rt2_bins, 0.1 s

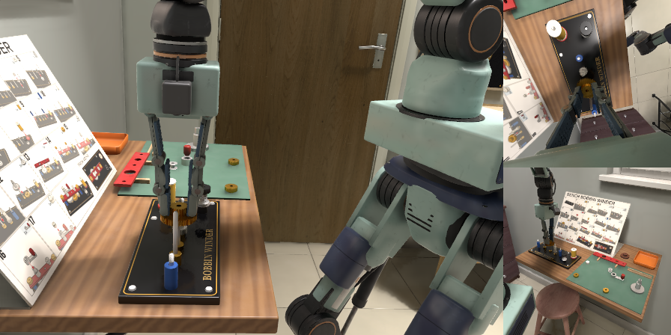R 518 -1 891, 0 0 -100, -92 40 0, 23. Base. Camera 689 492 1137, -46 -81 -35, -88 47 7

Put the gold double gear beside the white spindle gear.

0 128 128 126 128 128 128 221 128 128 128
